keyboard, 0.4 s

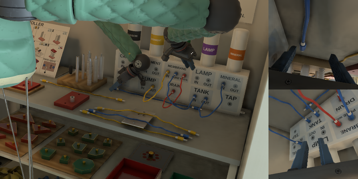R 300 459 1511, 51 77 39, -61 0 79, 23. L -39 664 1697, -60 76 24, -38 0 -93, 75. Base. Camera 1535, 3 37 93, 100 -9 0

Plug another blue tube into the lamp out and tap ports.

L> f12 s1
